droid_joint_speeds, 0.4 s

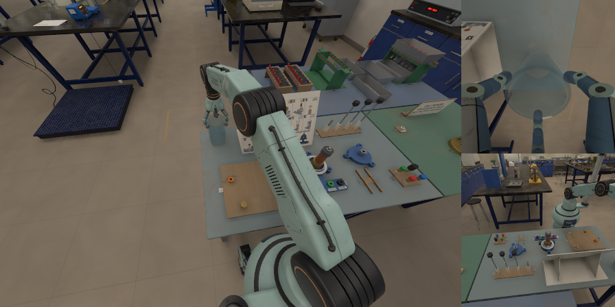R joints -15 56 46 -1 73 -45, 649 176 148, -1 0 -100, 49 87 0, 93, tips 0 -56 146, 48 27 147, -46 26 146. Torso joints 304. Base. Camera 41 198 718, 56 -9 -82, -16 -99 0

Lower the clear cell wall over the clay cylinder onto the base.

[0.00, -0.08, 0.10, 0.00, -0.01, 0.00, 0.45, 0.000, 0.000, 0.000, 0.000, 0.001, 0.000, 0.000, 0.000, 0.000, 0.000, 0.000, 0.000, 0.000]
